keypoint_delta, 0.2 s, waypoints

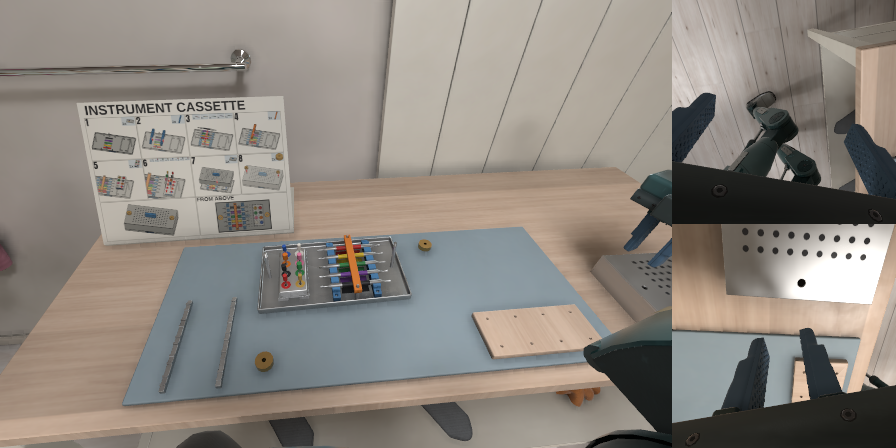R 507 364 359, 0 100 0, 36 0 -93, 28. L -487 328 8, -1 100 0, 30 0 95, 110. Base. Camera 1310, 0 65 76, 100 0 0

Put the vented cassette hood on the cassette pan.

R566497496506500502494500498 L500500500 B500500500
